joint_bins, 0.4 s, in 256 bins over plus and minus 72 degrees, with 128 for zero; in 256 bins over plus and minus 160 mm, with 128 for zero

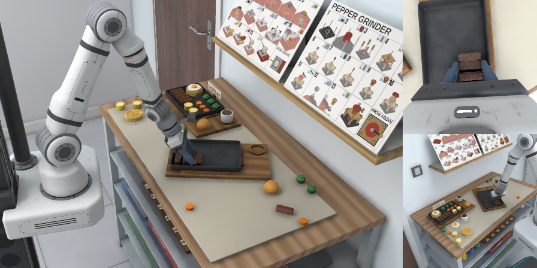R joints -19 24 138 -115 19 148, 498 80 907, 49 -14 -86, -29 -96 -1, 54. Torso joints 519. Base. Camera 180 -1333 1968, 20 81 -55, 97 -24 0

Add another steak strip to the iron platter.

128 128 128 127 128 129 160 128 128 128 128
